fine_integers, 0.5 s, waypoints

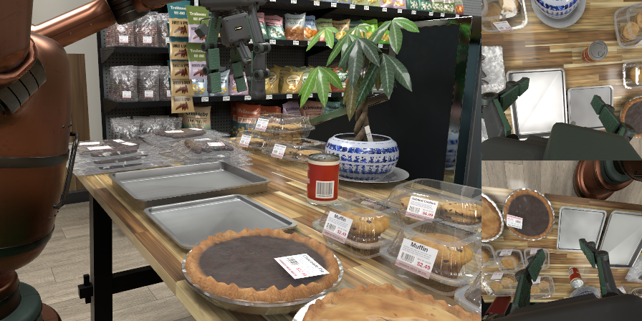R 442 -424 287, 8 8 -99, -35 94 4, 84. L 637 -139 251, 22 -7 -97, -31 -95 0, 138. Camera 79 -1080 319, 48 85 -21, 87 -49 1
44199,-42369,28732,-5418,29987,923,8358,63662,-13887,25124,30466,-4910,3630,13799

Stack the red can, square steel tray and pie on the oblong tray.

47615,-43692,26154,-9519,28160,1526,5486,70883,-23732,18573,27853,-8717,6736,13800
